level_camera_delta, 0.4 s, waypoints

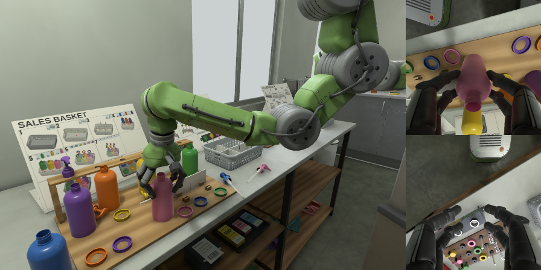R 536 237 1030, 0 100 0, -97 0 -23, 41, tips 18 -29 147, 18 28 147, -18 28 147, -18 -28 147. L -115 329 537, -10 98 17, -87 0 -49, 43, tips 19 30 146, 18 -30 146, -18 -29 146, -18 29 146. Base. Camera 1276, 0 31 95, 100 0 0

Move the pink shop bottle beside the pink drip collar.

R500500500500500500501t500500501i500500500m500500500r500500500 L500500500500500500509t500506500i500494500m500494500r500506500 B500500500
